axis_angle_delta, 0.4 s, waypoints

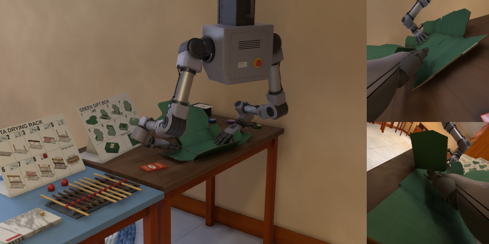R 285 -191 763, -4 24 -97, -21 95 25, 30, tips 56 104 74, 30 143 97, 5 155 100, -20 144 98, -44 122 85. L 269 231 786, 4 -28 -96, -14 95 -28, 29, tips 56 -104 75, 30 -143 97, 5 -152 103, -20 -145 98, -45 -123 84. Base. Camera -1866 1445 1707, 82 -50 -28, -52 -85 0

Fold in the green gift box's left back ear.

right position: -0.3 -0.3 -1.2; rotation: -1.00 -0.02 -0.05 5.0; gripper: 1.5; thumb: 0.0 0.0 0.0; index: -0.2 -1.1 1.0; middle: 0.0 -1.6 1.6; ring: 0.1 -0.9 0.8; little: 0.0 0.0 0.1
left position: -3.0 -6.1 -1.0; rotation: -0.87 -0.09 0.49 1.7; gripper: 2.9; index: 0.0 0.0 0.0; middle: 0.0 -0.1 -0.1; ring: 0.0 0.1 0.1; little: 0.0 -0.1 -0.1
base: 0.0 0.0 0.0
